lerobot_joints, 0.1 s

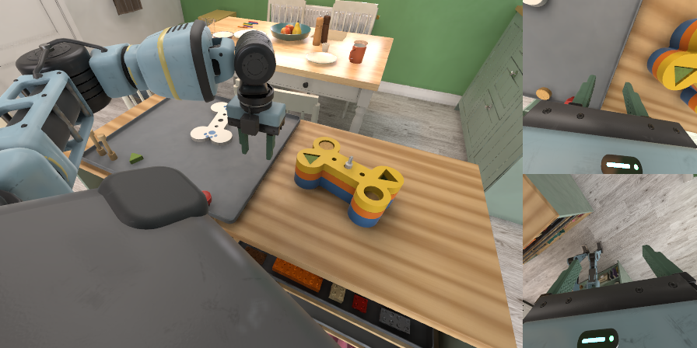R joints 17 132 13 119 129 -73 31, 384 -360 230, 1 0 -100, 0 -100 0, 110. L joints 113 70 -85 112 91 -93 67, 449 371 100, 1 0 -100, 43 -90 1, 50. Torso joints 433. Base. Head 46 46. Camera 156 58 464, 49 50 -72, 72 -70 0
{"right_j1.pos": 16.6, "right_j2.pos": 132.0, "right_j3.pos": 12.7, "right_j4.pos": 119.4, "right_j5.pos": 128.7, "right_j6.pos": -72.8, "right_j7.pos": 31.0, "right_grip.pos": 100, "left_j1.pos": 112.9, "left_j2.pos": 69.9, "left_j3.pos": -85.3, "left_j4.pos": 111.8, "left_j5.pos": 90.8, "left_j6.pos": -93.2, "left_j7.pos": 67.3, "left_grip.pos": 45, "t1.pos": 432.7, "forward.pos": 0.0, "left.pos": 0.0, "turn_left.pos": 0.0, "pan.pos": 45.7, "tilt.pos": 45.9}

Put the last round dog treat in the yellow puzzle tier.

{"right_j1.pos": 16.6, "right_j2.pos": 132.1, "right_j3.pos": 12.7, "right_j4.pos": 119.4, "right_j5.pos": 128.7, "right_j6.pos": -72.7, "right_j7.pos": 31.0, "right_grip.pos": 100, "left_j1.pos": 111.0, "left_j2.pos": 78.7, "left_j3.pos": -84.6, "left_j4.pos": 118.8, "left_j5.pos": 91.0, "left_j6.pos": -92.1, "left_j7.pos": 63.5, "left_grip.pos": 45, "t1.pos": 432.7, "forward.pos": 0.0, "left.pos": 0.0, "turn_left.pos": 0.0, "pan.pos": 45.7, "tilt.pos": 45.9}
